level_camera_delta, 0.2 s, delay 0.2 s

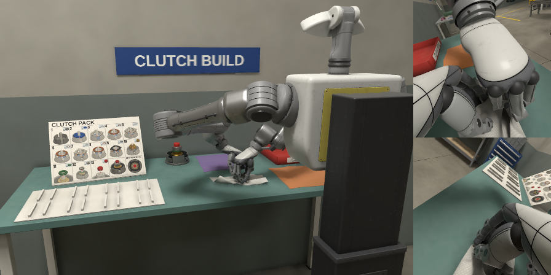R 164 541 1343, 0 100 0, -97 1 -24, 0, tips 18 44 133, 25 60 135, 6 59 135, -11 46 60. L 150 537 1397, 9 94 -33, -97 0 -24, 29, tips 15 -28 134, 26 -74 135, 7 -74 135, -11 -43 71. Base. Camera 564, 0 25 97, 100 0 0

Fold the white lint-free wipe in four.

R500500500t500506498i500497499m500496498r500499501 L497488515510506501499t500500500i500500500m500501500r500500500
